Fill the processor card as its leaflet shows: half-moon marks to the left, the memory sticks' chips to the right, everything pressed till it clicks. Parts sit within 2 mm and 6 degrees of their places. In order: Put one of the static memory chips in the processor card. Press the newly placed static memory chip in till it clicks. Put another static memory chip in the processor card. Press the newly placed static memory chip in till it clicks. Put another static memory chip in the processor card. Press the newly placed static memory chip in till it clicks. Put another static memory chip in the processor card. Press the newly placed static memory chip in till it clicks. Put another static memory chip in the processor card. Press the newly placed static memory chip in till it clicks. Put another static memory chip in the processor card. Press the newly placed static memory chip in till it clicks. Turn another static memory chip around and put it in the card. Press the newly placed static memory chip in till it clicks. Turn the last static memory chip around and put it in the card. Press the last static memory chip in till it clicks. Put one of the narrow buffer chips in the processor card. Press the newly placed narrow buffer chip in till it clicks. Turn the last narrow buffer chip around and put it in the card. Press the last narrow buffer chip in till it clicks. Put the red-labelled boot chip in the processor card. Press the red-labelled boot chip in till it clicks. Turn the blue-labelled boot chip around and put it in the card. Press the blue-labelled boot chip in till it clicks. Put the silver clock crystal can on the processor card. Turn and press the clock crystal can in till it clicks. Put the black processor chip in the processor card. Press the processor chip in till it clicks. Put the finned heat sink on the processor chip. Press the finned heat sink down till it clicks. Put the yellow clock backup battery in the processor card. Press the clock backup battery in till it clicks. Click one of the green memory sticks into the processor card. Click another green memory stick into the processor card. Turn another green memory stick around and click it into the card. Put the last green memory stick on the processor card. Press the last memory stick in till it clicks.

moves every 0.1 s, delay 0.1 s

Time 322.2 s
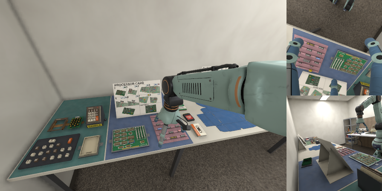C534 R529611331500600501400500496142t500418647i571541647m429541647e549518252

hold
B504500502
B516501509
B531503517
B544504524
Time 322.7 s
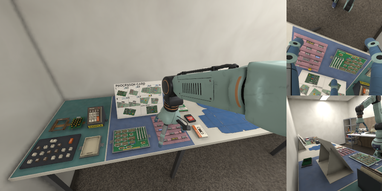C534 R529610331500600502400500496142t500418647i571541647m429541647e550519252

B553505529
B557505532
B555505530
B548504526
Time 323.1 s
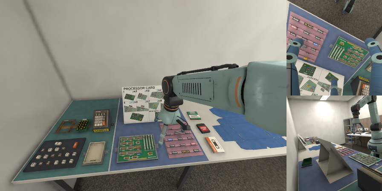C535 R529611331500600501400500496142t500418647i571541647m429541647e550518248

B537503520
B521502513
hold
hold
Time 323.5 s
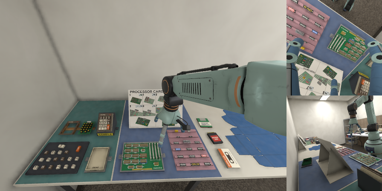C535 R529611331500600501400500496142t500418647i571541647m429541647e550518250

hold
hold
hold
hold
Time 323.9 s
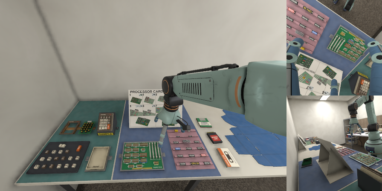C535 R529611331500600501400500496142t500418647i571541647m429541647e549518252

hold
hold
hold
hold
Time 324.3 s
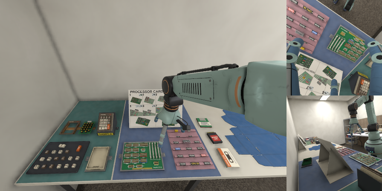C534 R529611331500600501400500496142t500418647i571541647m429541647e549518252

hold
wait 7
R502501501500502500500t500508500i493496500m507496500
R504503503500504500500t500512500i490494500m510494500
R508506506500507500500t500511500i490495500m510495500
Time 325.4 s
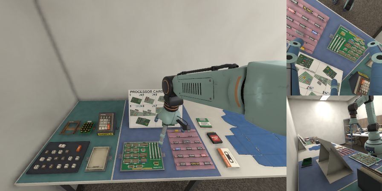C534 R529611331500600501400500497142t500420647i569540647m431540647e549518252

R512510509500512500500t500508499i491495499m509495499
R518515512500518500500t500506500i491495500m509495500
R523518516500522500500t500505500i491494500m509494500
R527521519500526500500t500506500i490494500m510494500
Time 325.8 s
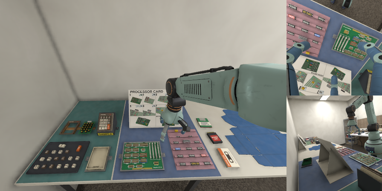C534 R534615335500600501401500516114t500434647i556532647m444532647e550520256

R530524522500530500500t500507500i490494500m510494500
R531525522500531499500t500508500i496498500m504498500
R531525522500531499500t500508500i497498500m503498500
R531525522500531500500t500508500i498499500m502499500
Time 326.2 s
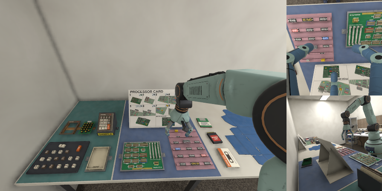C534 R547625344500600500417500556092t500442647i545526647m455526647e551524266

R532525522501531500500t500499500i494497499m506497499
R532525522501531499500t500501500i499499500m501500500
R530524521500530499500t500502500i497498500m503498500
R528523520500528500500t500508499i493496499m507496499
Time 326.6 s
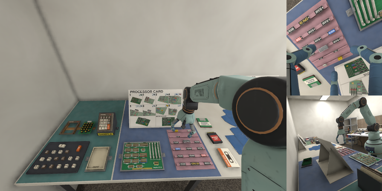C534 R561636354500600500451500587084t500446647i542524646m458524646e555531278

R525520518500525500500t500502500i501501500m499501500
R520516514500520500500
R514511510501514499500
R509507506501509499500
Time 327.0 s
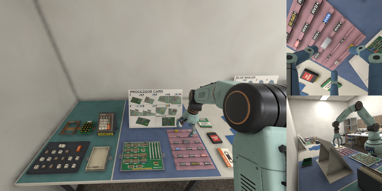C535 R572645361499600499488501599080t500450647i541524646m459524646e560539288

R505504503500505500500
R502501502m499500500
hold
hold
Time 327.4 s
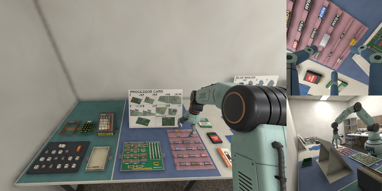C534 R575647363500600500497500600083t500450647i543525647m457525647e561541290

R501501499t500506500i495497500m505497500
R502502499t500512500i490494500m510494500
R504503498t500512500i490494500m510494500
R507504497t500512500i490494500m510494500
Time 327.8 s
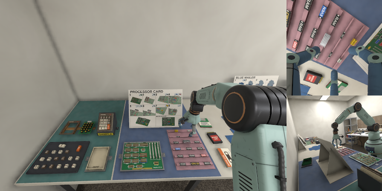C534 R575648363500600500496500600068t500458647i537521647m463521647e562541290

R510506496t500513500i490494500m510494500
R513508494t500512500i490494500m511494500
R515509493t500502499i497498499m503499499
R517510492t500506498i492496498m508496498
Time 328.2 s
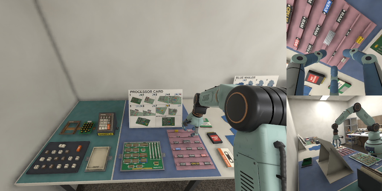C534 R580651361500600500496500600041t500473647i525514647m475515647e563541290

R518511492t500502500i498499500m501499500
R517511492t500506499i494497499m506496499
R516510493t500508497i491495496m509494496
R514509494t500501500i499499500m501499500
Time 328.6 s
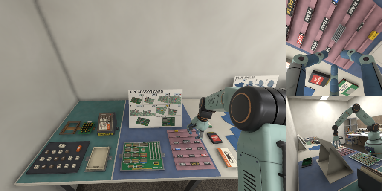C534 R588655358500600500496500600031t500477646i520512645m479512645e567542290

R511510495t500503500i496498499m504498499
R508511497501499499500t500495502i505503503m496503503
R505512498i504502502
R503512498500500500500
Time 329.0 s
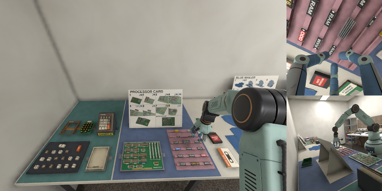C534 R592660356500600500496500600027t500478646i519511645m482511646e569544291

R501509499
R500505500
Rm499500500
R500501500
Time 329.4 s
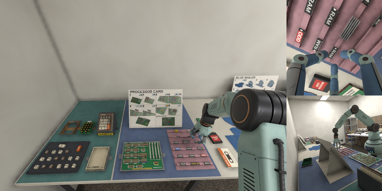C534 R593663355500600500496500600032t500475646i521512646m479512647e570545293

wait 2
R500505500
R500511500
R500514500
R500513500
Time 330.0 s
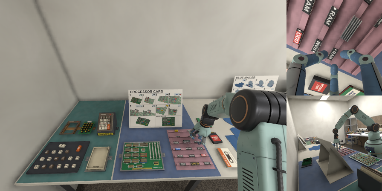C534 R593666355500600500496500600033t500475646i521512646m479512647e571547294

R500510500
R500507499
hold
hold
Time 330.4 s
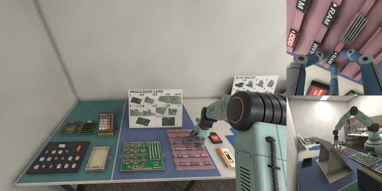C534 R593670356500600501496499600033t500475646i521512646m479512646e571549296

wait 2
R500502500t500505501i496497501m504498501
Rt500501500i499499500m501499500
Rt500501499i497499499m502499499
R499502499t500502499i497498499m503498499
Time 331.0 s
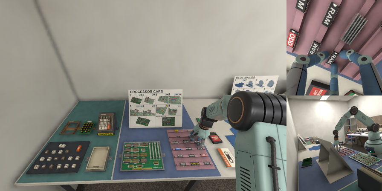C534 R593670356500600501496499600029t500478646i520511647m480511646e571549296

hold
Rm502499500
hold
R500500500
R500496500
R500491500
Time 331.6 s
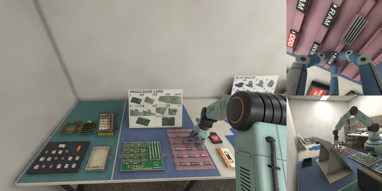C534 R593670355500600500496500600024t500479646i517510646m483510646e571549295

R497484500
R493479500
R485478499
R477480498
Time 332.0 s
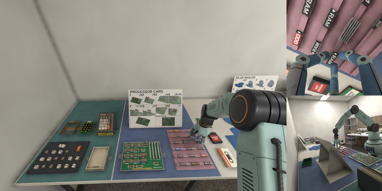C534 R591664355500600501496499600024t500479646i517510646m483510646e569545293

R465487499
R455496498
R447500497
R442500498
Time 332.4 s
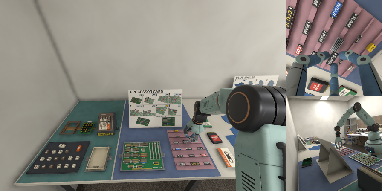C534 R577658355500600500496500600024t500479646i517510646m483510646e562540289

R439500497
R440500497
R440500497
R440500497
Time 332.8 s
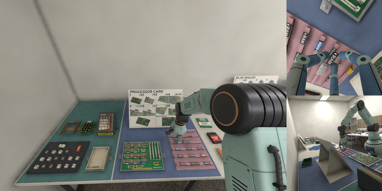C534 R550658353500600500496500600024t500479646i517510646m483510646e551538288

R439500497
R439500497499500500500
R440500497
R439500497
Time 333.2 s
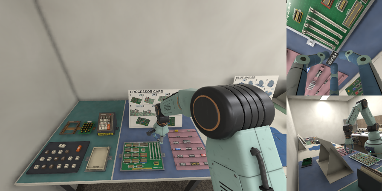C534 R524658352501600500496500600024t500479646i517510646m483510646e540540288

R440500497
R440501497
R445501498
R451501498
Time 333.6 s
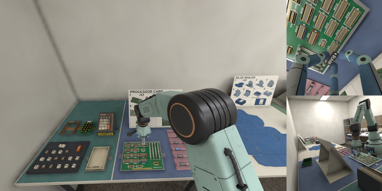C534 R497658351501600500496500600024t500479646i517510646m483510646e528544289

R461504498
R471509498
R483511499
R491510500
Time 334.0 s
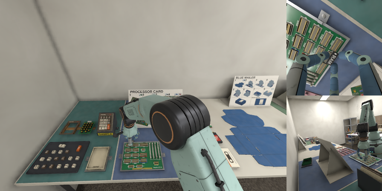C534 R479660350501600500496500600024t500479646i517510646m483510646e519549290

R496508500
R499506500
hold
hold
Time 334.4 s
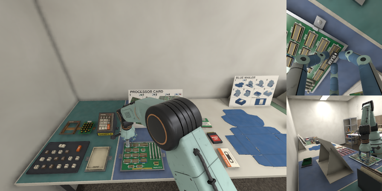C534 R477664350500600500496500600024t500479646i517510646m483510646e517552291

hold
R499502500501501500500
R498505501
R498506500
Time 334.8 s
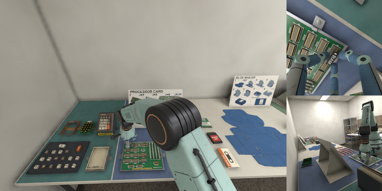C534 R476665350500600501497499600024t500479646i517510646m483510646e517552291

R498506500
R499505500
hold
R500501500t500499500i501500500m499500500
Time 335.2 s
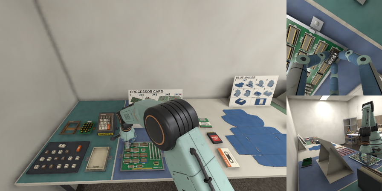C534 R476667350500600500497500600024t500479646i517510646m483510646e516553292

R500501500t500497501i503502501m497502501
Rt500496501i504503501m496502501
hold
Rm498501500
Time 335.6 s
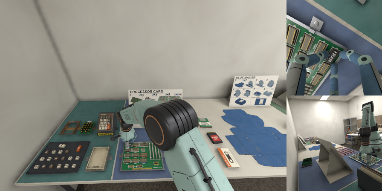C534 R476667350500600501497499600031t500476647i520512647m480511646e516554292

R500499500
R500495500
R500491500
hold
R500498500
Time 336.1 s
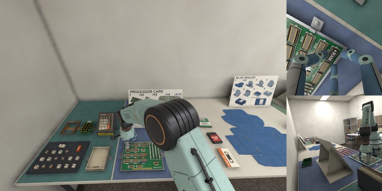C534 R476665350500600501497499600033t500475647i521513647m479512646e517553292

hold
hold
R500500498t500513500i489493500m510494500
R500500497t500506500i495497500m504498500
Rt500507499i494496499m505498500
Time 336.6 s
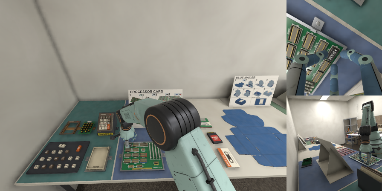C534 R476665350500600501497499600029t500478647i519511647m480511647e517552291

R500500499t500506499i494496499m505497500
Ri495497500
Rt500505500i495497500m505497500
Rt500504501i495497500m505497500
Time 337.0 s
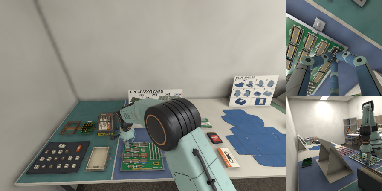C534 R476665349500600501497499600011t500488646i511506647m487507647e517552291

Rt500504501i495497500m505497500
Rt500505500i495497500m505497500
Rt500505499m505497499
R500503500t500505498i494497497m505497497
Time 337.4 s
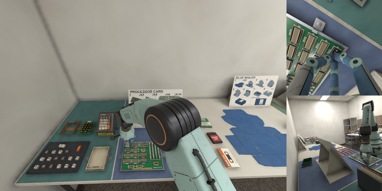C534 R476665349500600501497499600001t500492648i507504648m492505647e517552291

R500506500t500506497i493496496m506496496
R500506500
R500508500t500507496i492495495m508495495
R501510500t500511494i487492492m513493492
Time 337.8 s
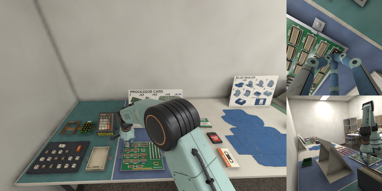C534 R476665349500600501497499600000t500493647i506504647m493504647e517552292

R501511500t500513493i484490490m515491490
R501512500
R501513500
R501514500
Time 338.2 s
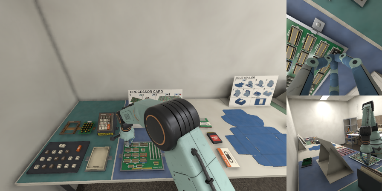C534 R475666350499600501497499600000t500494647i506504647m494504646e516553292

hold
hold
R501503500
R501494500t500512494i485491491m514492491
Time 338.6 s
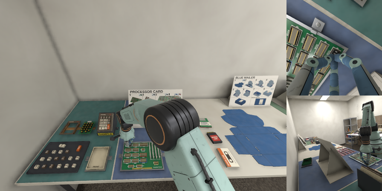C534 R475666350499600501497499600000t500494647i505504647m494504646e516553292

R504485500t500505496i492495494m508496494
R508478500t500492499i505503498m495503499
R516483500t500483500i515508499m486508500
R525491502t500484501i515508501m486508501
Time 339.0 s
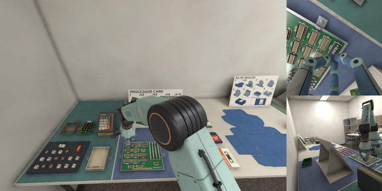C534 R478659349500600501497499600003t500490646i507504645m492505645e519549290

R538497503
R548499504t500496500
R557499504
R563500504i501501500
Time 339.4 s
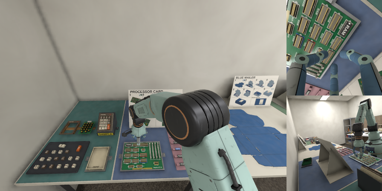C534 R496658351500600501497499600032t500476647i521512647m479512647e527544289

R565501504
R566500505500499500500
R564500505
R563500504
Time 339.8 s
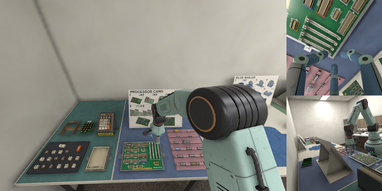C534 R525658353499600501496499600033t500476647i521512647m479512647e540540288

R559500504
R552500503
R541503503
R530507502
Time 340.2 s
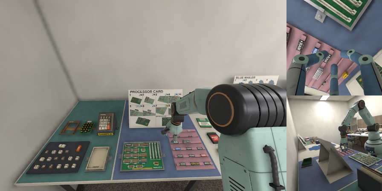C534 R550658354499600501496499600033t500476647i521512647m479512647e550539288

R518509501
R510510501
R504508501
R501506500
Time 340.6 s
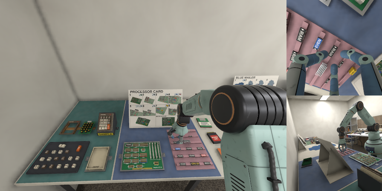C534 R557662355500600500496500600033t500476647i521512647m479512647e554541290

hold
hold
hold
R499506500
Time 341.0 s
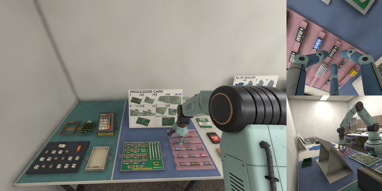C534 R557663355500600501496499600033t500476647i521512647m479512647e554541291

R499512499
R499514499
R499512500
R499510500
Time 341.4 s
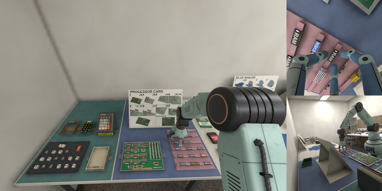C534 R557668354500600500496500600033t500476647i521512647m479512647e554543293

R500507500
R500504500
hold
R500502500499500500500t500505500i495498500m504498500
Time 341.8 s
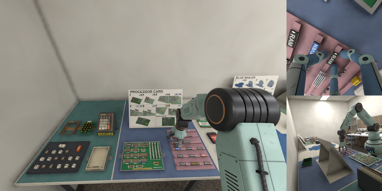C534 R556670355500600501496499600032t500476647i521512647m479512646e554545295

hold
Rt500505500m504498500
R500502499t500505500i496498500m504498500
Rt500501500i496497500m504498500
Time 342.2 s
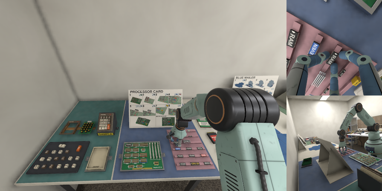C534 R556670355500600500496500600024t500480647i518511647m482510646e554545295

Rt500502499i499498499m501499499
Ri499498499m501499499
hold
hold
R500497500m500499500
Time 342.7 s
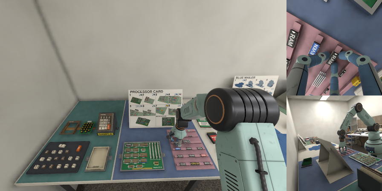C534 R556670355500600500496500600022t500481647i516510646m484510646e554545295

R500491500
R497484500
R493480499
R486478499
